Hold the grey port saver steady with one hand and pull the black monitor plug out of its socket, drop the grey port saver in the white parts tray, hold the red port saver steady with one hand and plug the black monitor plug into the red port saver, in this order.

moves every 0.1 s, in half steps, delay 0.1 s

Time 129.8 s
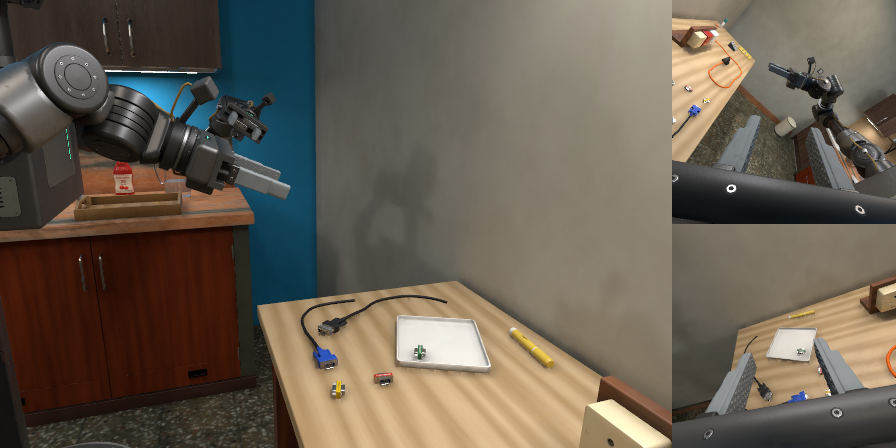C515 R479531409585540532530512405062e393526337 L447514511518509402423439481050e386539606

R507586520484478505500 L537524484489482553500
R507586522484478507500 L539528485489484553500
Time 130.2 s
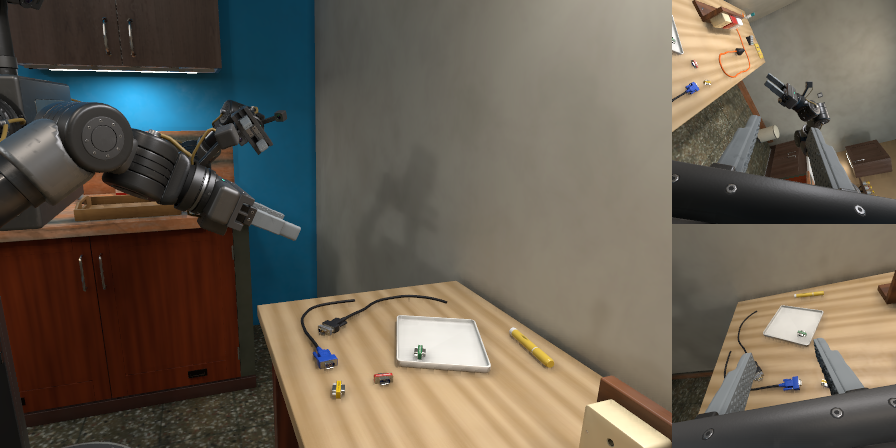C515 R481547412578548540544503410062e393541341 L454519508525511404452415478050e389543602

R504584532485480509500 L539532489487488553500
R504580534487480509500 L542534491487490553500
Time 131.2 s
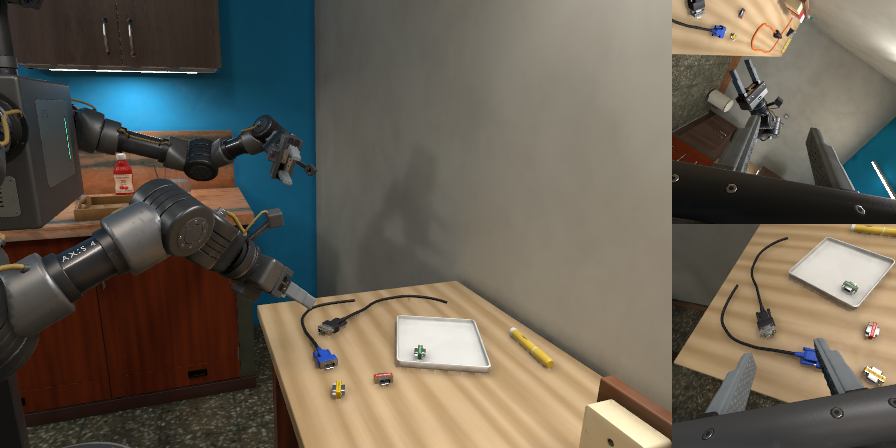C515 R482584433555566551570497428062e402557355 L475538505521516404540409493050e399540586

R502558558497488510500 L547548487491504551500e553412416
R507552552497492508500 L542546471493504545500e551410394
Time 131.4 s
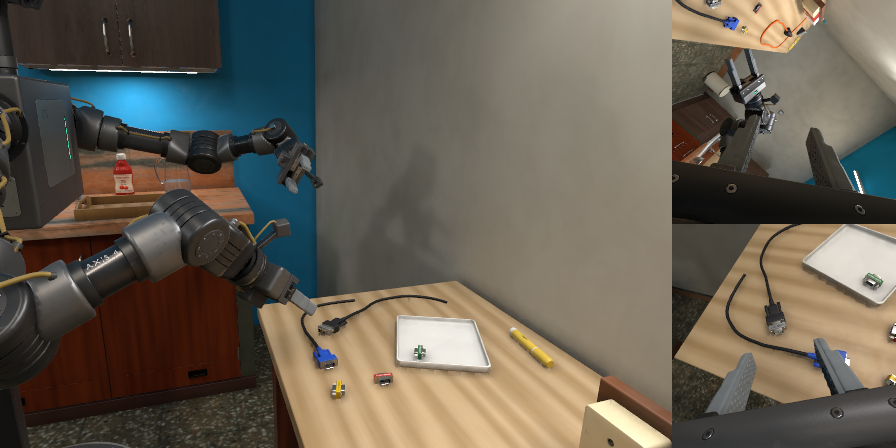C515 R482590439550569552573499432062e405561360 L479543504516516403556417495050e404534580

R510542537498494504500 L534532466496502530500e538434399
R510530525 L520518465e519472429
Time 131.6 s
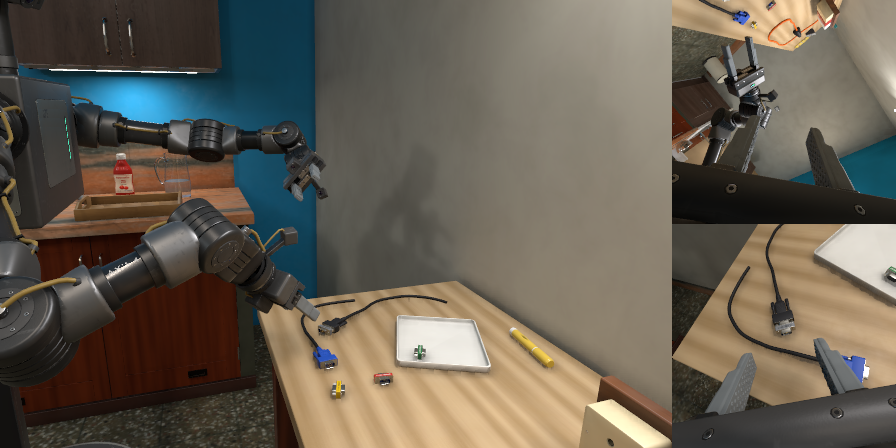C515 R483595444547571553575500434062e408564365 L483547501512516402567426496050e409525571

R507516514 L508506473
hold
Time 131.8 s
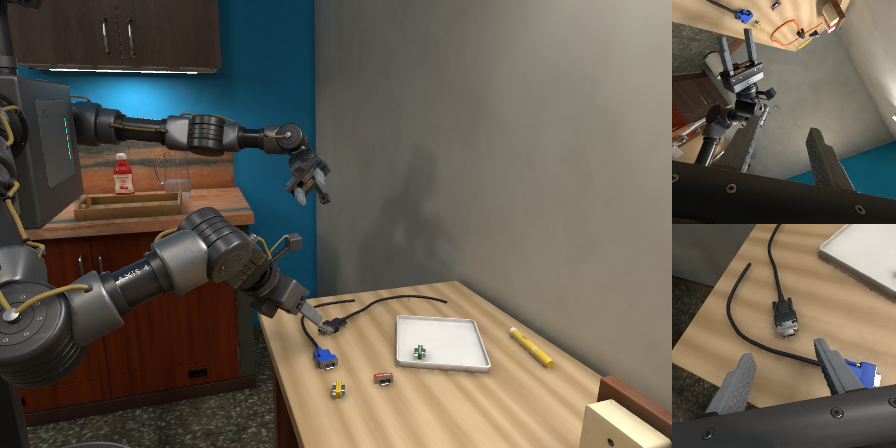C515 R484598445546571554576500435062e409566368 L485548497511516402570428496050e411521563

L502502498
hold
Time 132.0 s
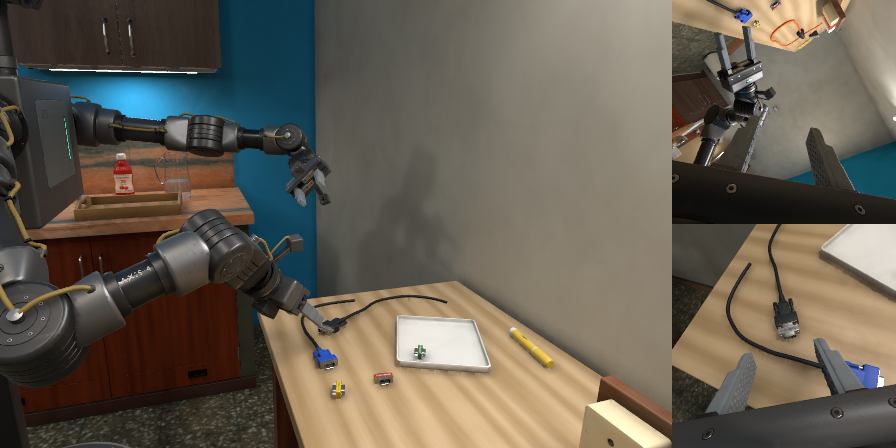C515 R484598446546571553576500435062e410566369 L485549497512516402570428496050e411521561

hold
hold
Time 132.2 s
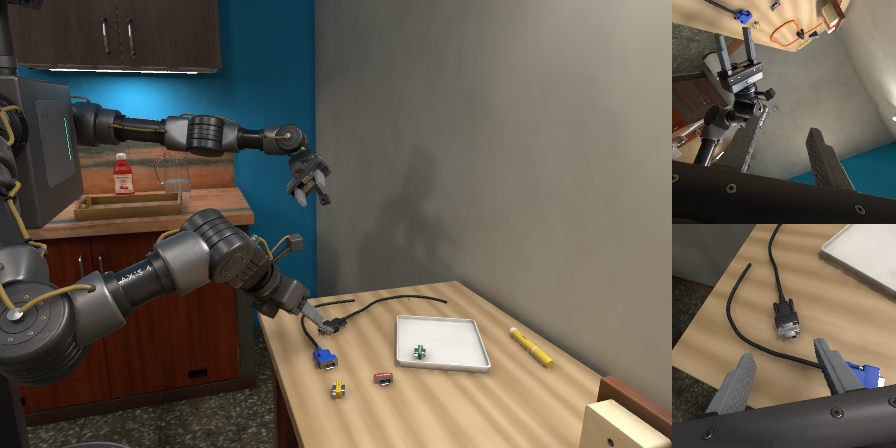C515 R484598446546571553576500435062e410566369 L485549497512516402570428496050e411521561

R500502502500500500483
R507508508
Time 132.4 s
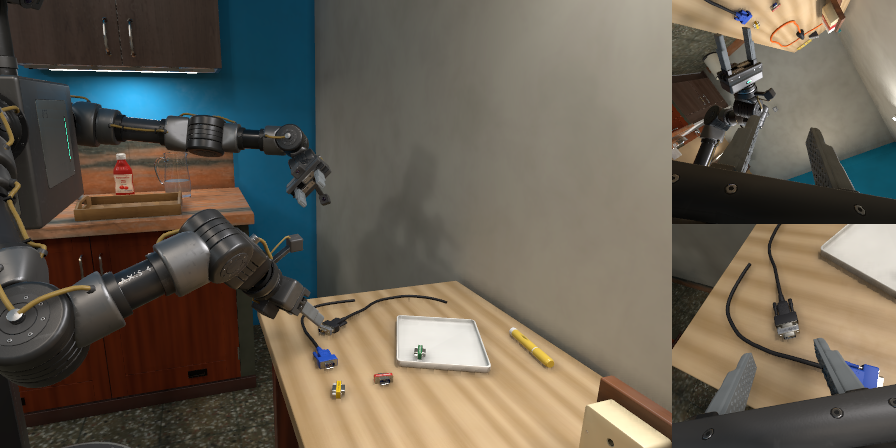C515 R484598446546571553576500435062e409566369 L485549496512517402570428496050e411521561

R515516513
R523524519500498500500
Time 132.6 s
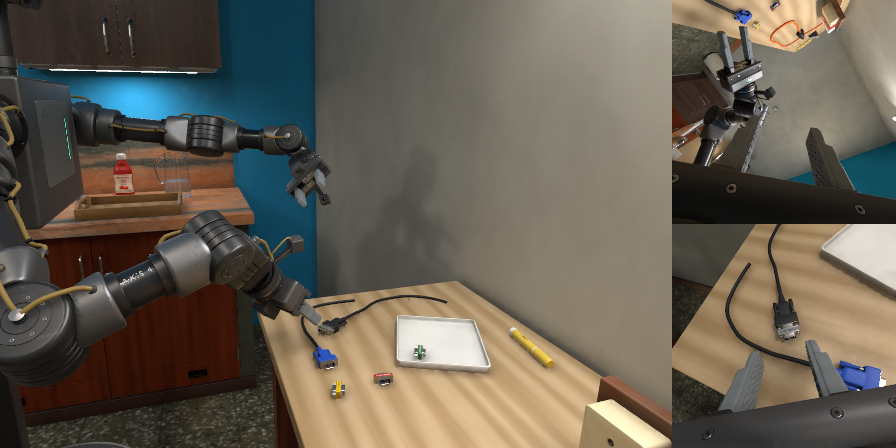C515 R485599447546571553576500435045e410567369 L485549497512517402570428496050e411521561

R530532524500496500500
R532536528
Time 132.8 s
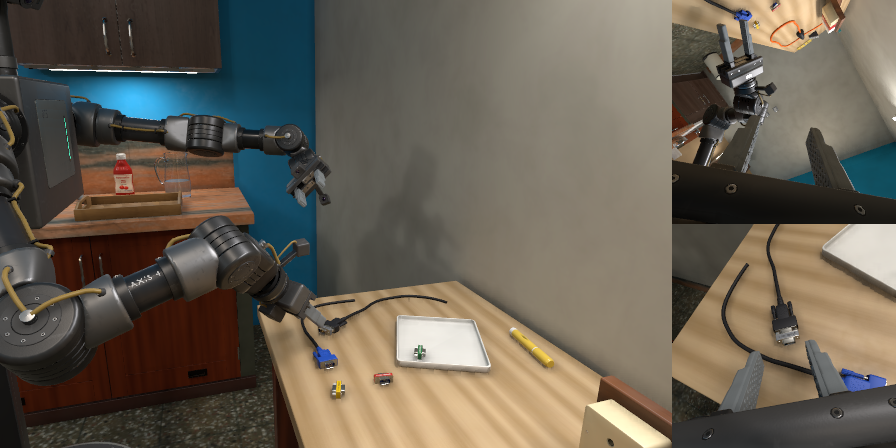C515 R487601448546571554576500435045e411568371 L485549496512517402570428496050e411521561

R532536528500498500500
R521530521500498500500
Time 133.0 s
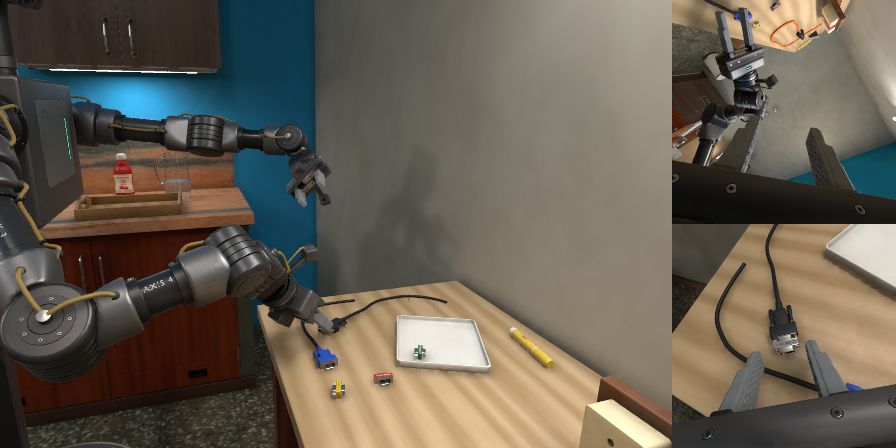C515 R491605451545571554577500436045e412569375 L485549496512517402570428496050e411521561

R511526511
R504518506
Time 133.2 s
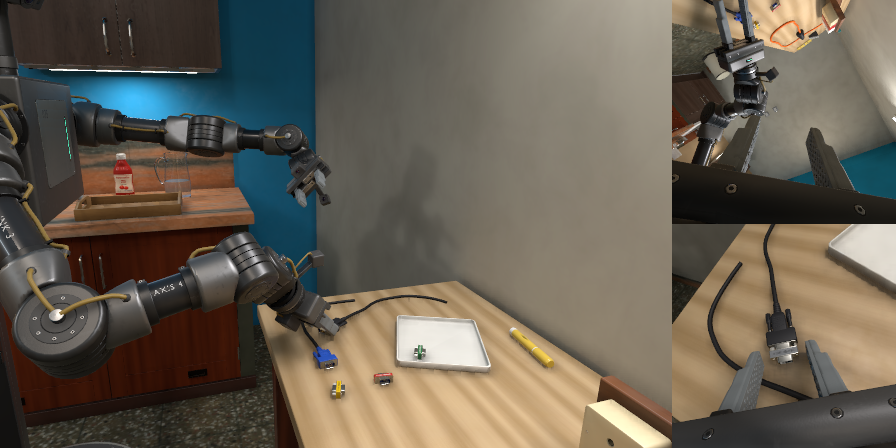C515 R493608453544571555578500437045e414570378 L485549497512517402570428496050e411521561

R500514502
R500508500
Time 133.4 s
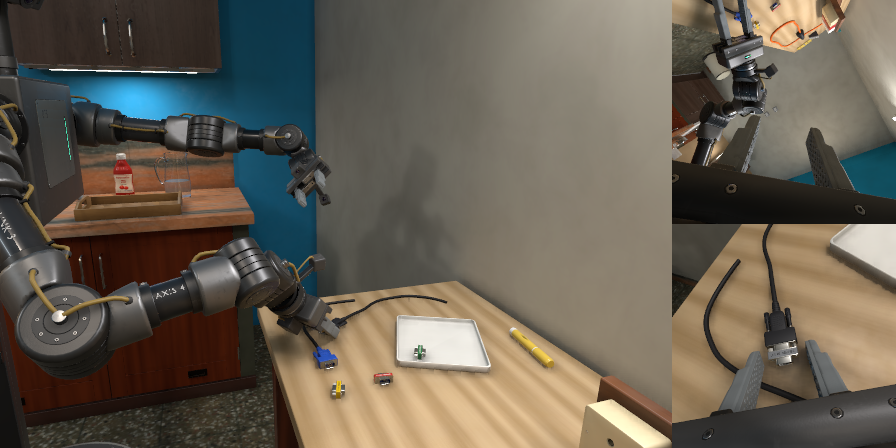C515 R493610453544571555578500437045e414571379 L485549496512517402570428496050e411521561

hold
hold
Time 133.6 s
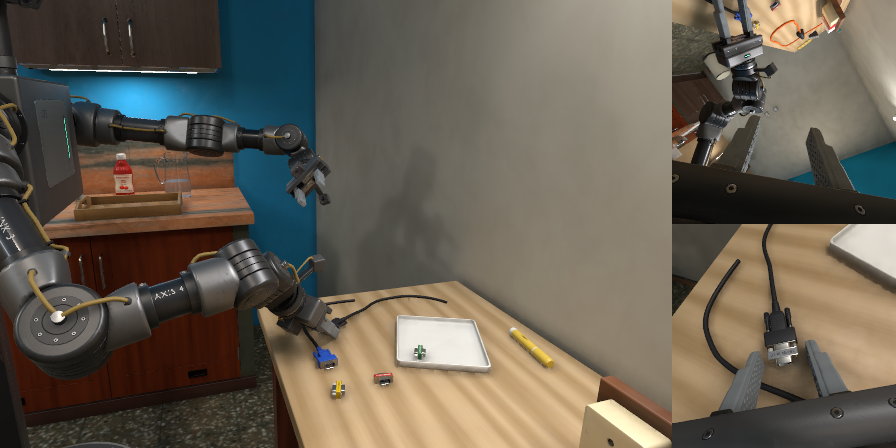C515 R493610453545570555578500437045e413571379 L485549497512517402569428496050e411521561

R500506500500500500460
R500506500498500500460
R500506500498500502460 L500500500
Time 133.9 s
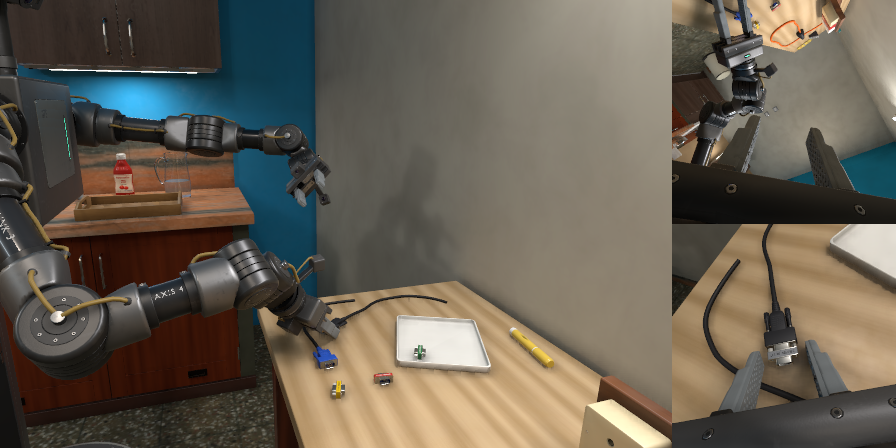C515 R493610453545570555578500437045e413571379 L485549497512517402570428496050e411521561

R502506498498500502469
hold
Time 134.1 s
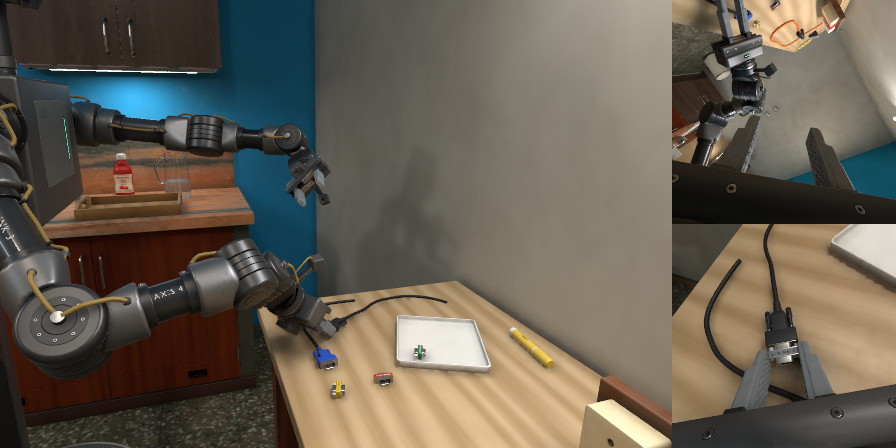C515 R493610453545571555578500437030e414571379 L484549497512516402569428496050e411521561

hold
R502506498500502500500
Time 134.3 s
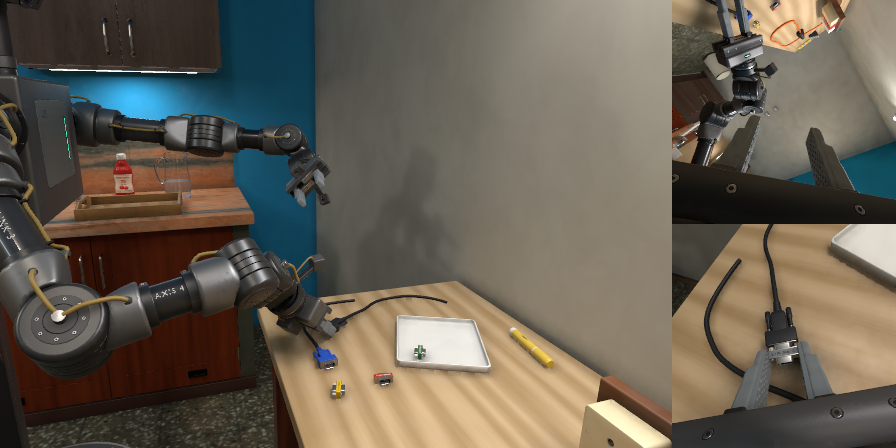C515 R493610453544571555578500437030e414571379 L485549497512516402570428496050e411521561

hold
hold
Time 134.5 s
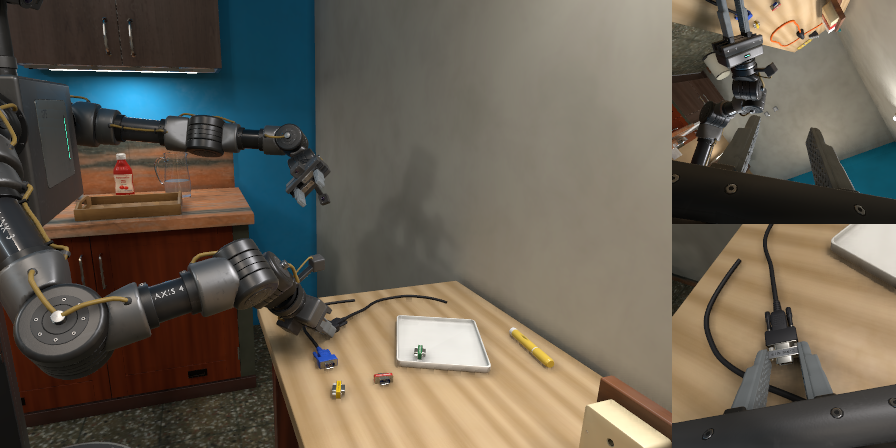C515 R493610453545570555578500437030e413571379 L485549497512516402570428496050e411521561

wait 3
R500488500
R500464500
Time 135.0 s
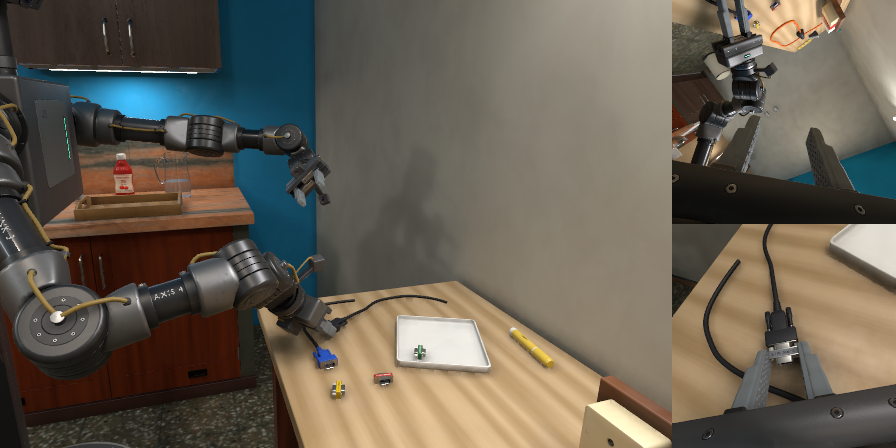C515 R493610453545570555577500437030e413571379 L485549497512516402570428496050e411521561

R502424502502500500500e522474497
R500394506506498498500e528466496
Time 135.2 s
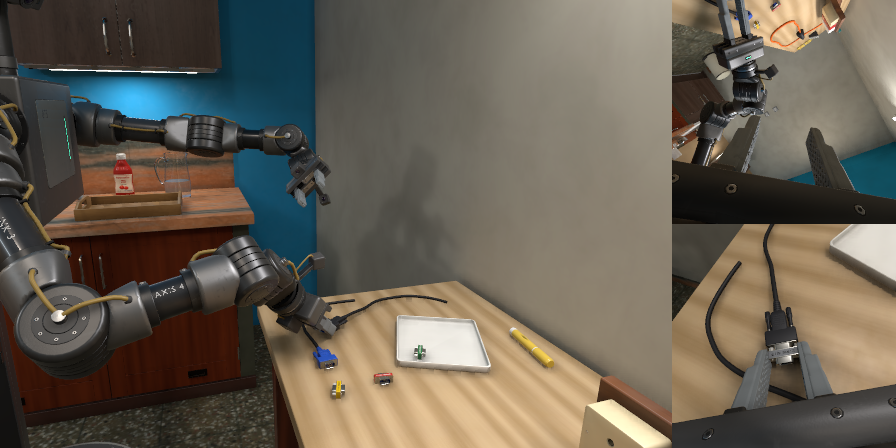C515 R493607453545571555577500436030e414570378 L485549496512517402570428496050e411521561

R503372518518496495500e526468496
R508368532529492490500
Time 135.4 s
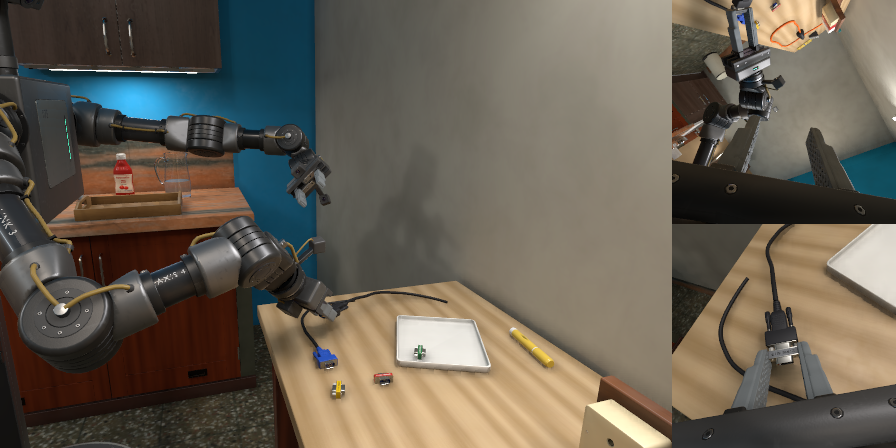C515 R493598454545570556577501437030e417567378 L485549496512517402570428496050e411521561

R513374541541486483500
R513386547544482475500
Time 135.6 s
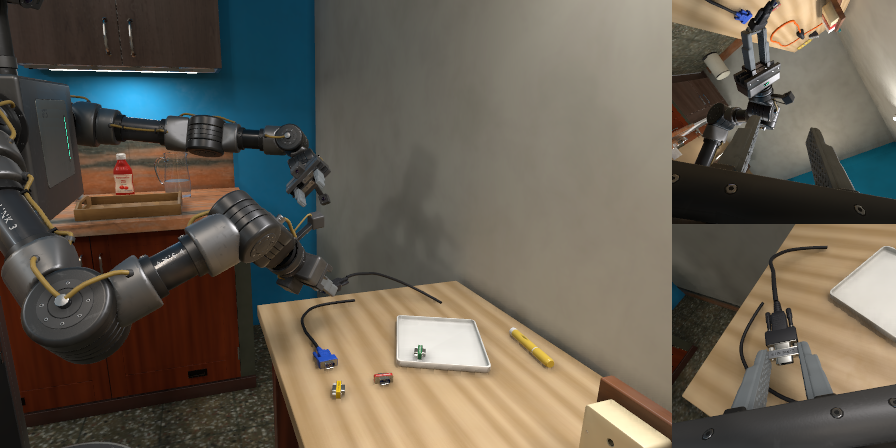C515 R494585456546564562579504438030e419564378 L485549497512516402570428496050e411521561

R507404544544478467500
R502420538540476461500
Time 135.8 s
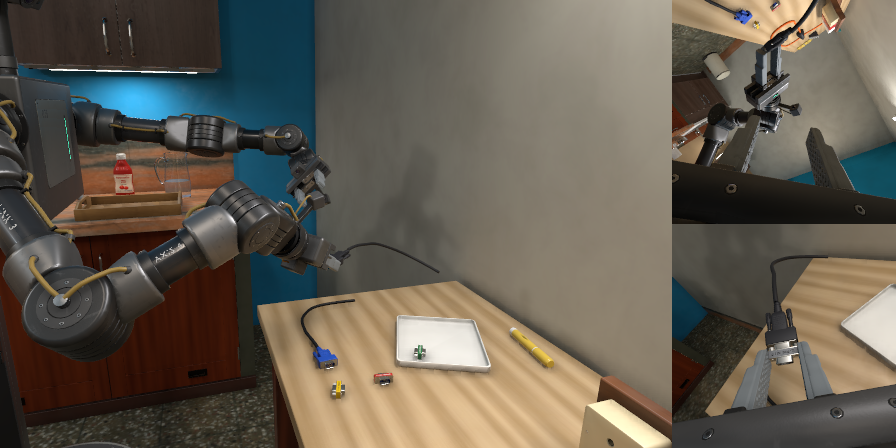C515 R495574461546551573582506444030e419565378 L485549497512517402570428496050e411521561

R498436532533476456500e477536518
R498450526529474454500
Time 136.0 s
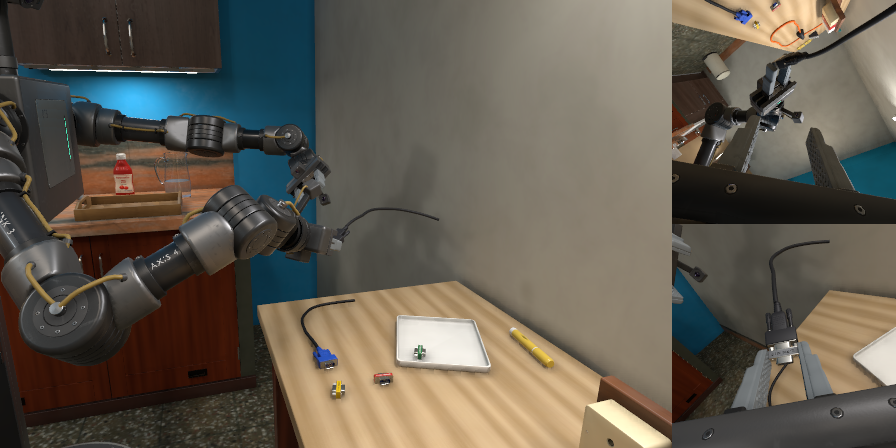C515 R496566464545535582587502451030e417567378 L485549497512517402570428496050e411521561

R493460522525474452500
R491470519523472450500
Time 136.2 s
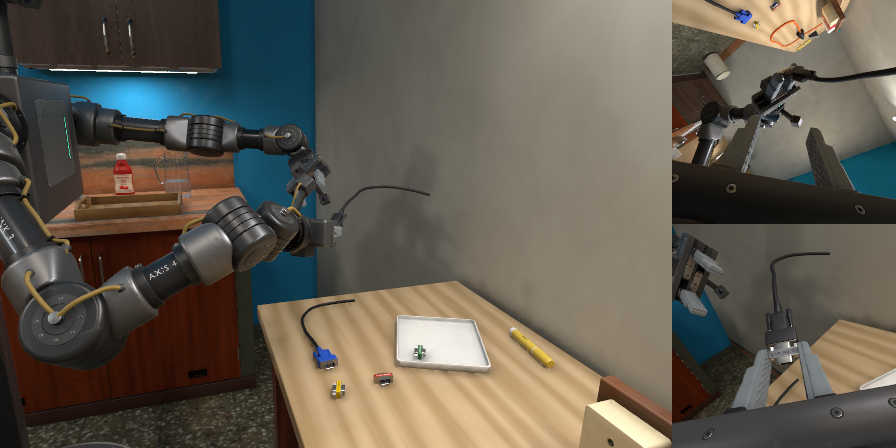C515 R495561467542520588591493458030e415570380 L485549497512517402570428496050e411521561

R487476517519470451500
R485482515517468451500
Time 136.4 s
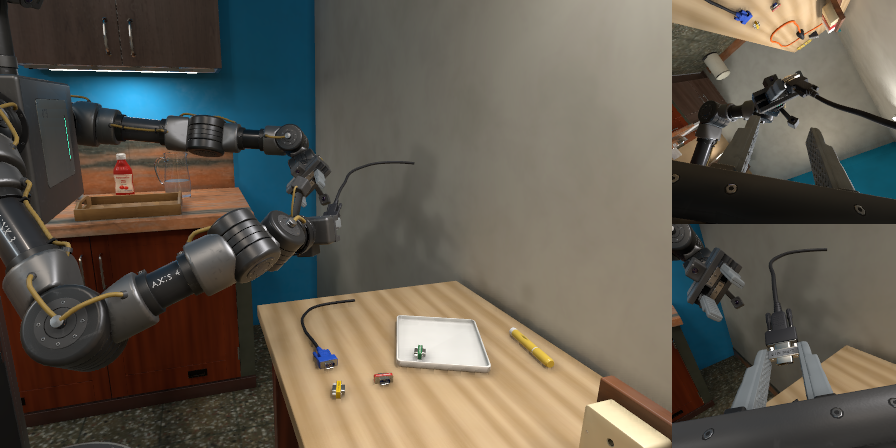C515 R495558469537508593592481465030e415571382 L485549497512517402570428496050e411521561

R483488515515468453500
R481494513513468453500e536462502
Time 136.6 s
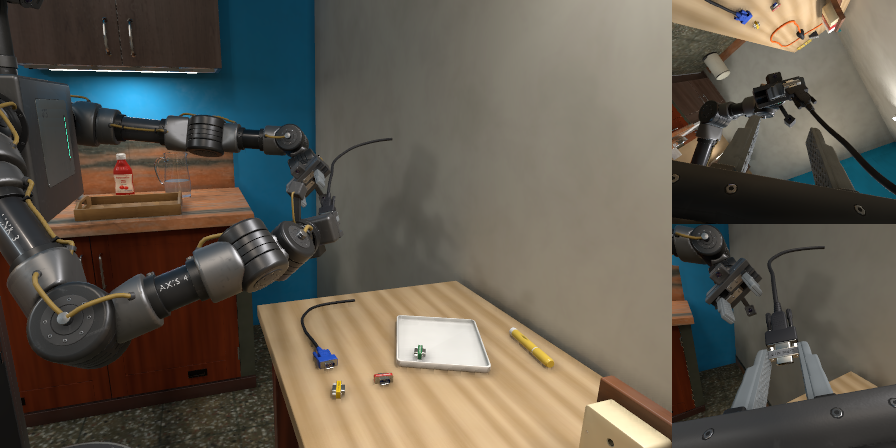C515 R493556470527497596591467474030e417570383 L485549496512517402570428496050e411521561

R483496511511470457500e543442489
R483498509509472459500e549424477
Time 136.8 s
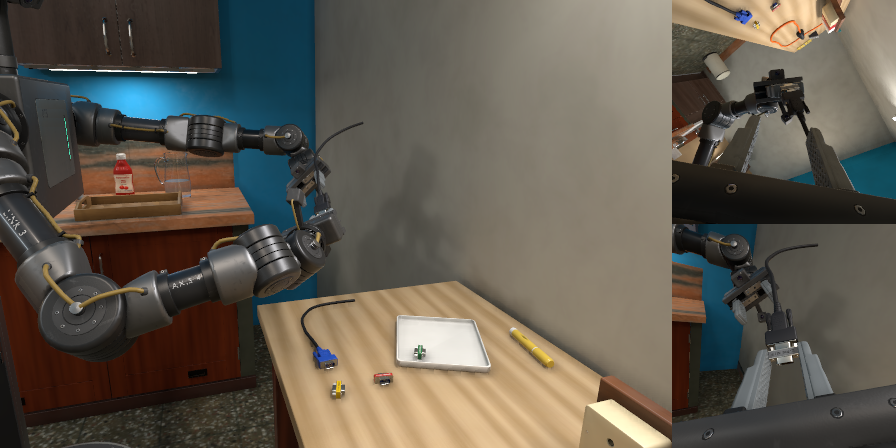C515 R492555472516490598587454481030e420567383 L485549496512517402570428496050e411521561

R483498513508472461500e547420485
R479500523508474461500e548428501
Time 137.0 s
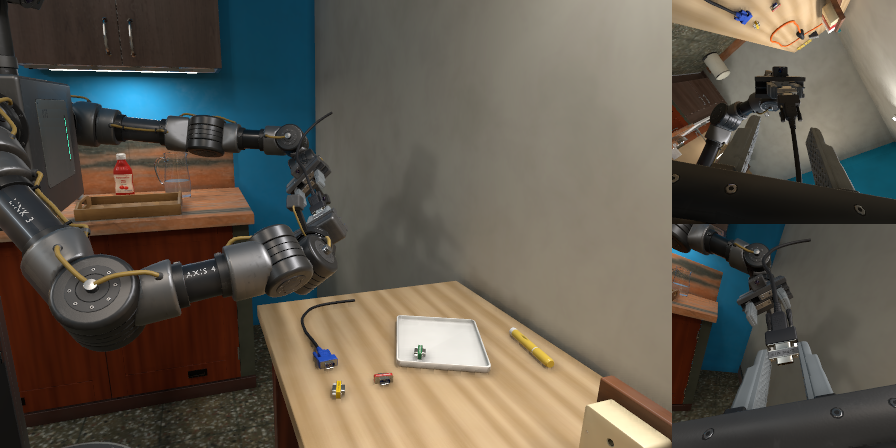C515 R490555473504485599581443488030e424560381 L485549497512517402570428496050e411521561

R482498533504480472500e537450514
R486498539e521474515
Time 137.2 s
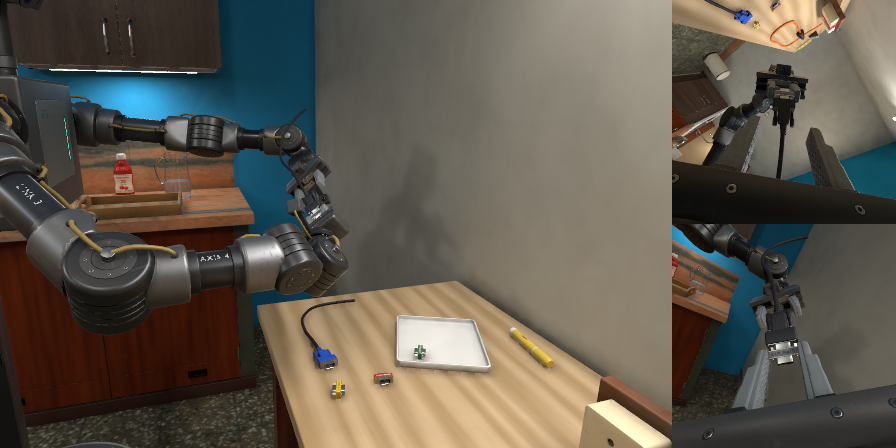C515 R489555475493483598574433493030e429553381 L485549496512517402570428496050e411521561

R492496531e511492511
R495496516e504500506
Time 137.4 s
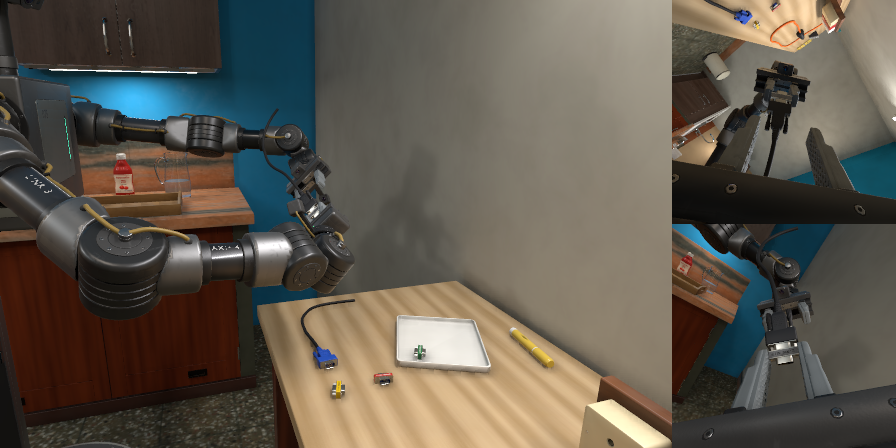C515 R488555478488483598570428496030e432550382 L485549497512516402570428496050e411521561

Re502500500
R498500500502500500500
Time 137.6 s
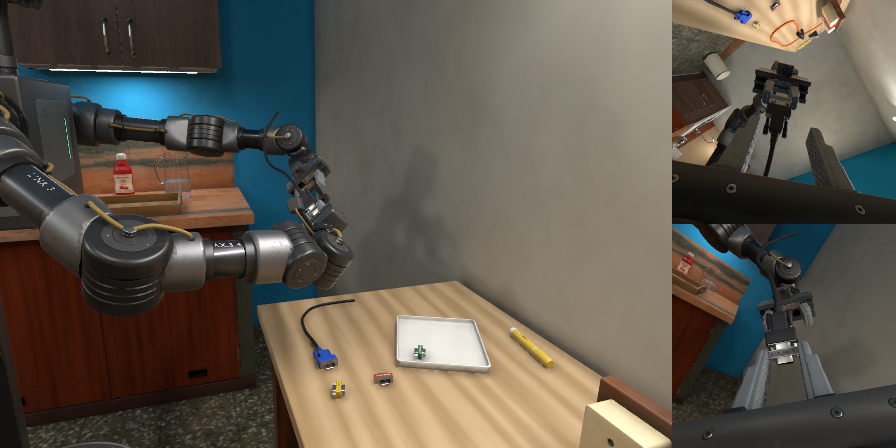C515 R487554480488484598570428496030e432550383 L485549497512516402570428496050e411521561

hold
hold
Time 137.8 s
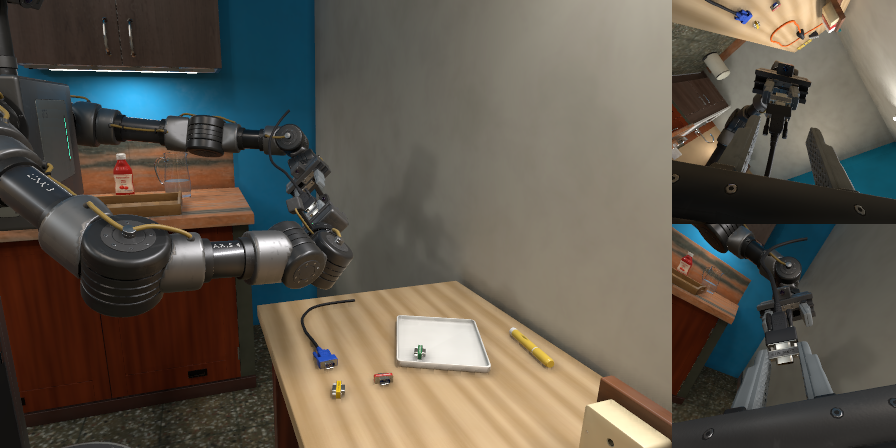C515 R487554480488483598570429496030e432550383 L485549496512517402570428496050e411521561

hold
hold
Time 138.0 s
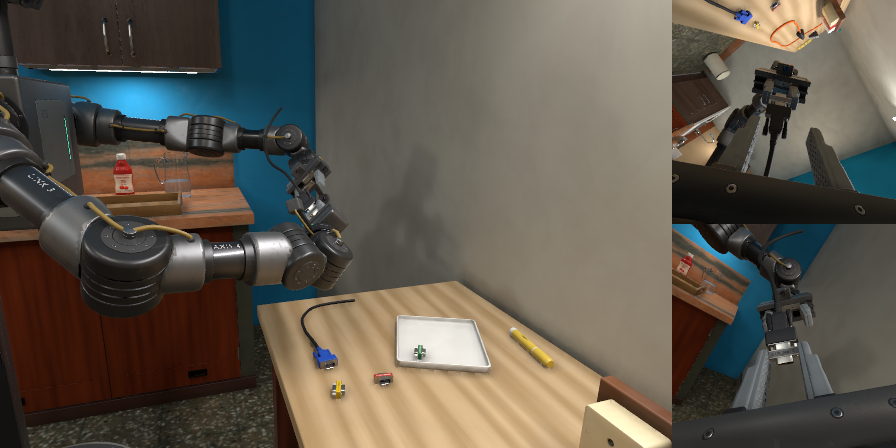C515 R487554480488483598570428496030e432550383 L485549496512517402570428496050e411521561

hold
hold
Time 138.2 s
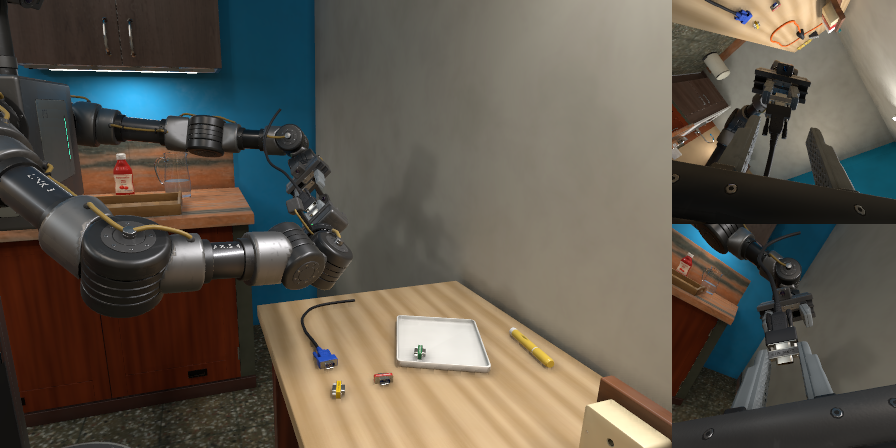C515 R487554480488483598570428496030e432550383 L485549497512517402570428496050e411521561

hold
hold
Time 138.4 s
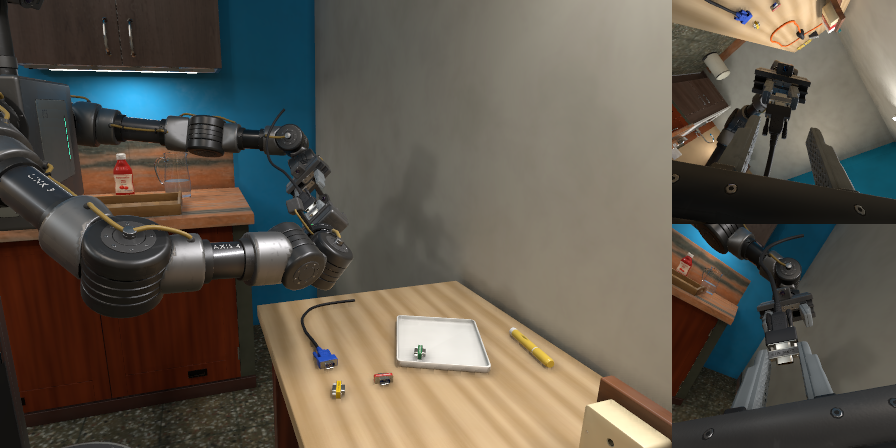C515 R487554480488483598570428496030e432550383 L485549497512517402570428496050e411521561

L497502486500500500505
L496504472
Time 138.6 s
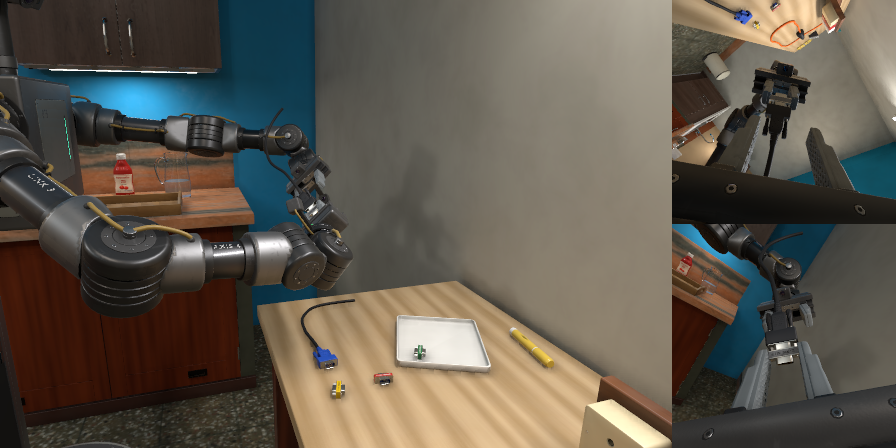C515 R487554480488483598570428496030e432550383 L485549497512517402570428496050e411521561

L493506456
R500500500 L495506450
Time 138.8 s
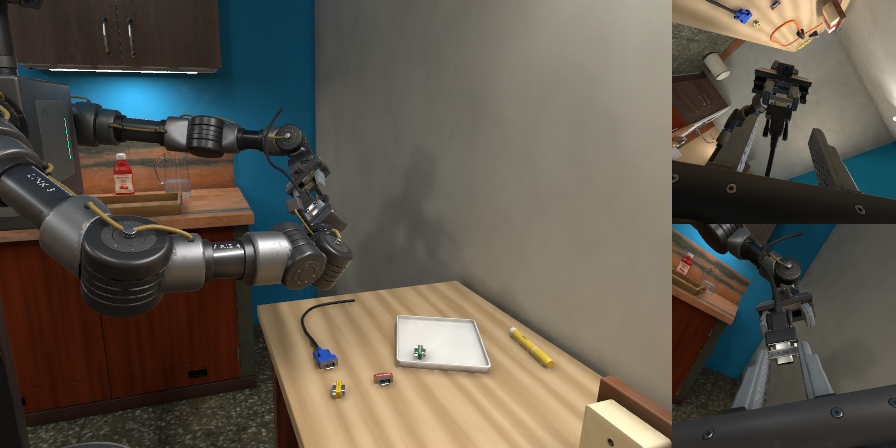C515 R487554481488483598570428496030e432550383 L484549494512516402570428496055e411522560

L497506450
L499506456
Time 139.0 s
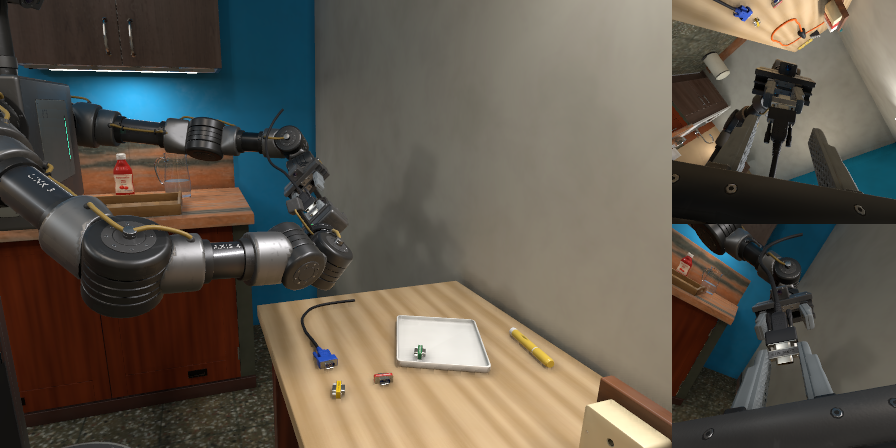C515 R487554480488483598570428496030e432550383 L484550490512516402570428496055e411524559

L500506468
L501504478
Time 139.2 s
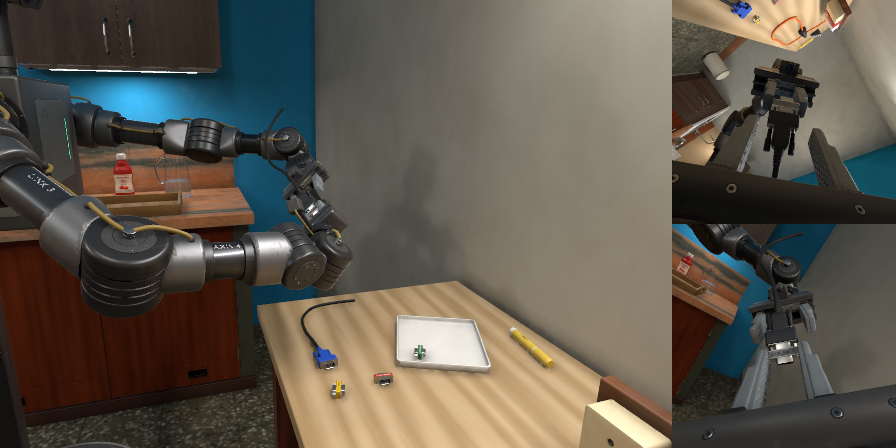C515 R487554480488483598570428496030e432550383 L484550485512517402570428496055e411524556

L501502490
hold
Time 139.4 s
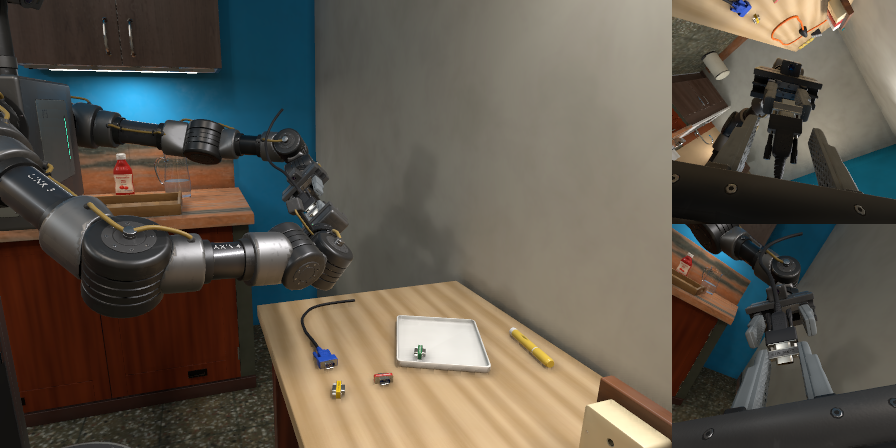C515 R487554480488483598570428496030e432550383 L484551483512517402570428496055e411525554

hold
hold
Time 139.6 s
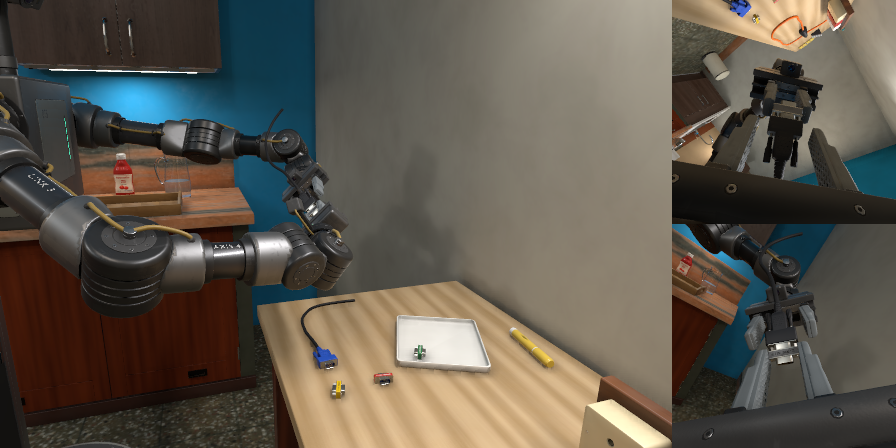C515 R487554481488483598570428496030e432550383 L484551482512517402570428496055e411525554

L500498500500500500460
L500498500500500500460
L500500500500500500460
L500500500500500500460
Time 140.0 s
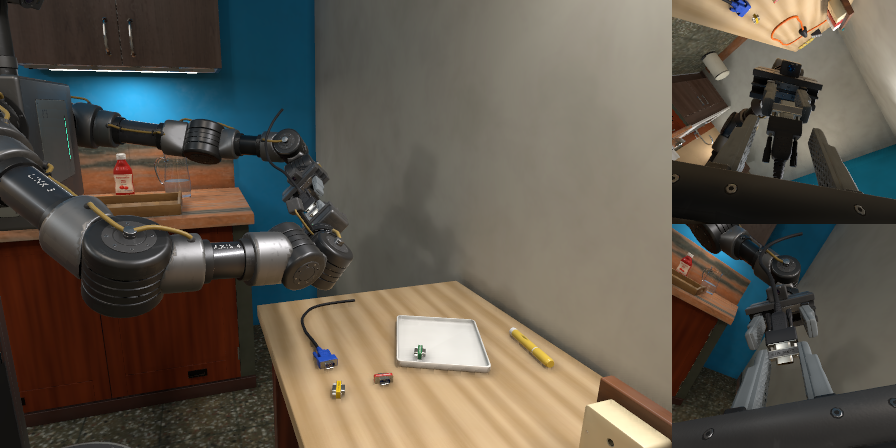C515 R487554481488483598570428496030e432550383 L484551482512517402570428496052e411524554

L500500500500500500462
hold
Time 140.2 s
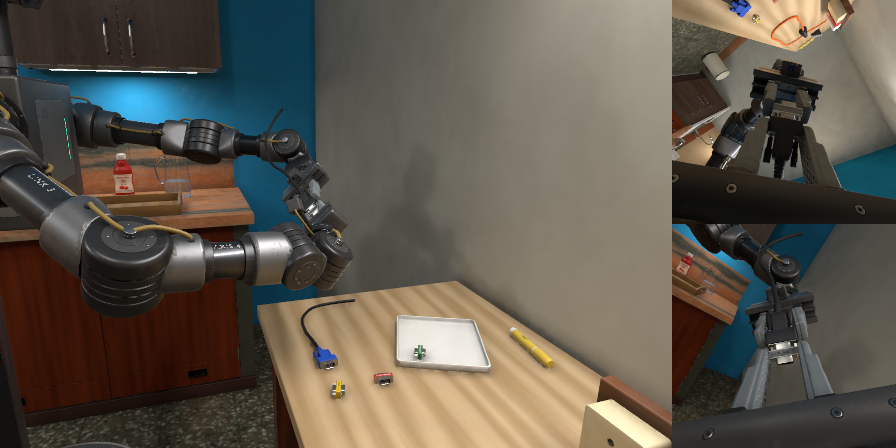C515 R487554480488483598570428496030e432550383 L484551482512517402570428496033e411524554

hold
hold
L496496502
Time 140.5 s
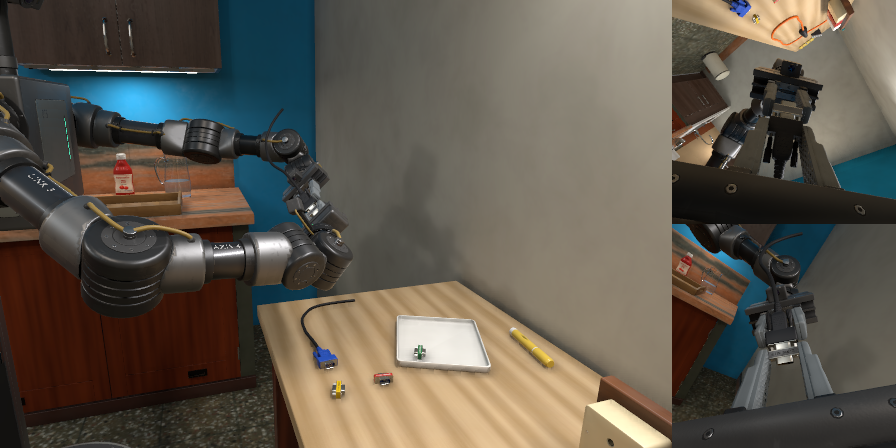C515 R487554480488483598570428496030e432550383 L484551482512517402570428496033e411524554

L494494504
L492492507e499504510
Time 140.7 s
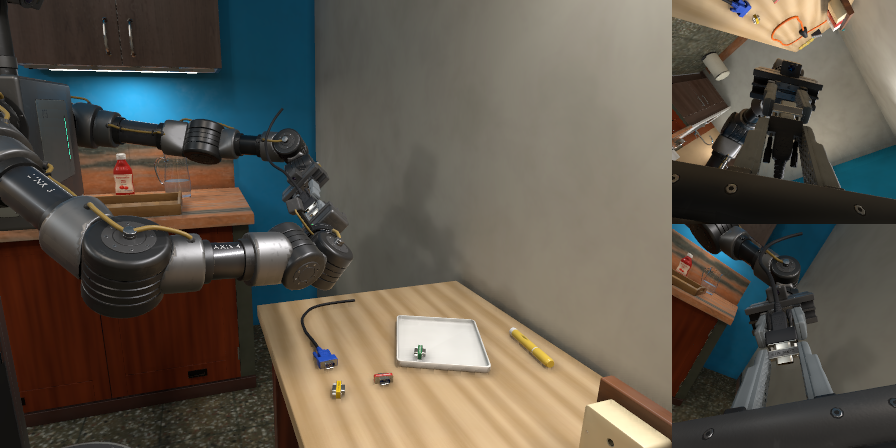C515 R487554481488482598570428496030e432550383 L484551482512517402570428496033e411525554

L491490509e499504510
L489488509
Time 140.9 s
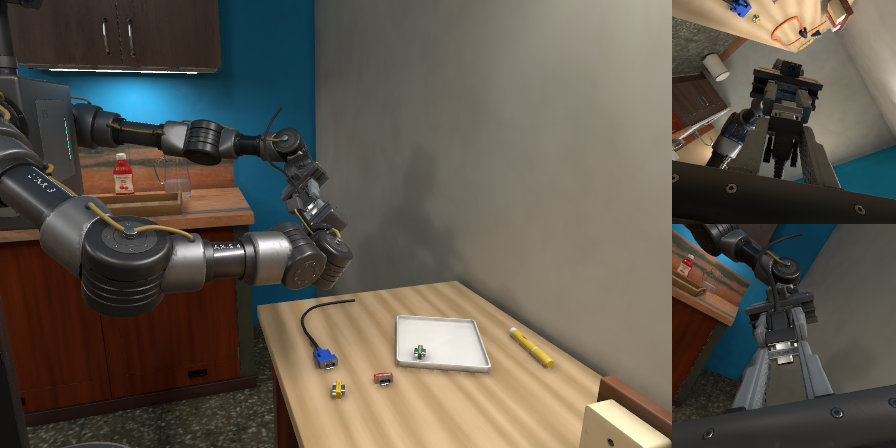C515 R487554481487482598570428496030e432550383 L483551483512517402570428496033e411525555

L489488511
L487486513
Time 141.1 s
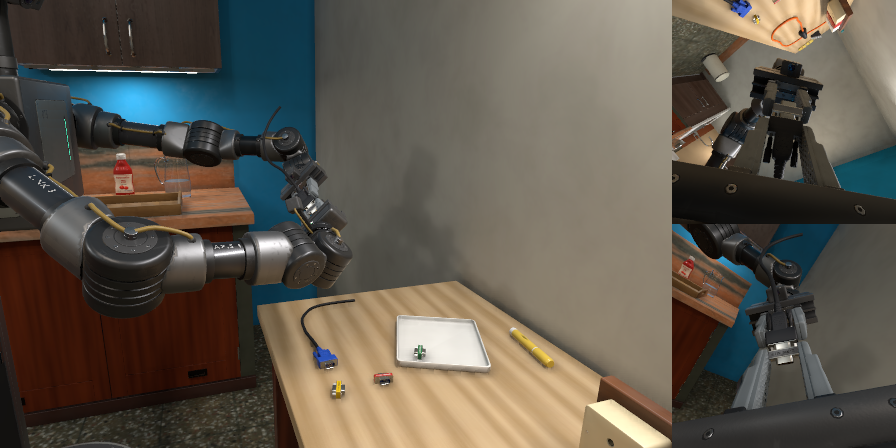C515 R486553481487482597570428496030e432550383 L483550483513518402570428496033e411526556

L485484513
L483482513
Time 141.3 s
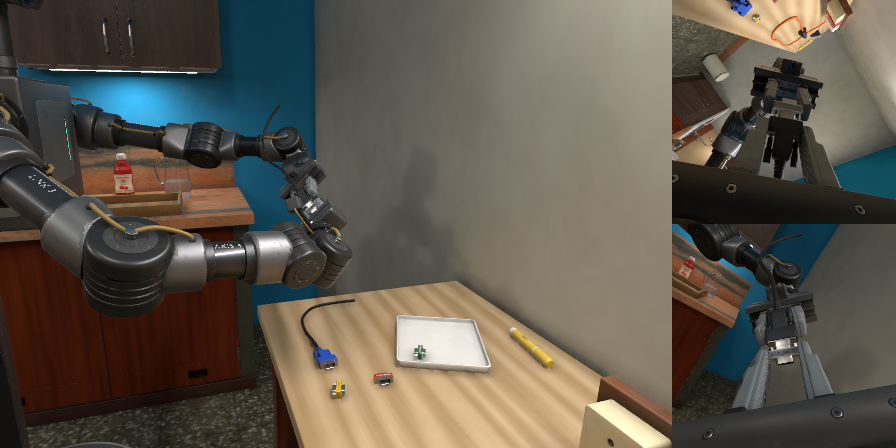C515 R487554481487482598570428496030e432550384 L482549484513517402570428496033e411527557

L487488511
L489490511
